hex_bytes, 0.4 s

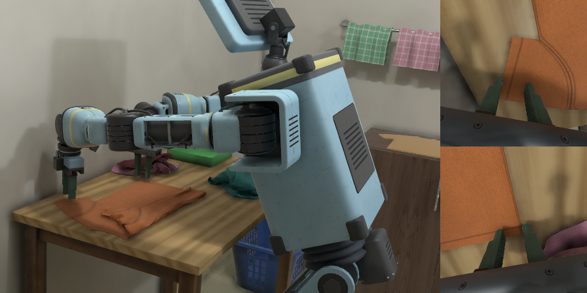R -212 629 1914, 0 100 1, -90 -1 43, 28. L -402 628 1673, 0 100 -1, 57 -1 -82, 34. Base. Camera 1461, 2 26 97, 100 -8 0

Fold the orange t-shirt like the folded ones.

80E80090E800800800BDD801801901800800800B01800800800
